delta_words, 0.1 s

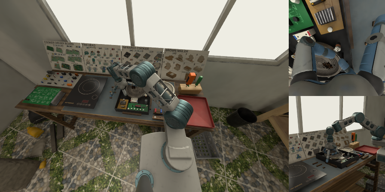R -177 688 531, 11 99 5, -39 0 92, 19, tips 0 -19 127, 124 0 138, 0 19 127, -124 0 138. Base. Head 3 55. Camera 761, 0 82 57, 100 0 0

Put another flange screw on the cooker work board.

R down 16 close 1t500501500i501500500m500499500r500500500 E500499
